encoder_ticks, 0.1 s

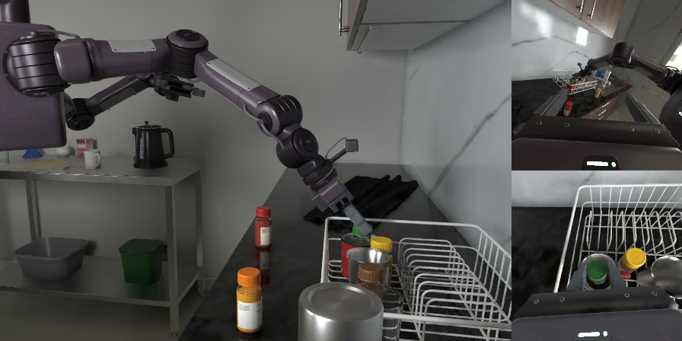R joints 99 2 121 79 32 -16 45, 589 -607 133, 53 -39 -75, -59 -80 0, 38. L joints 51 41 -30 96 -65 41 -114, 498 34 408, -12 -99 -7, -97 10 24, 110. Torso joints 813. Camera -61 -1167 404, 56 81 -19, 82 -57 0
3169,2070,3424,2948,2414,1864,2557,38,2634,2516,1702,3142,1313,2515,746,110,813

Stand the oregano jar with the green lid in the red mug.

3168,2072,3424,2944,2415,1866,2557,52,2634,2516,1702,3141,1313,2515,746,110,813
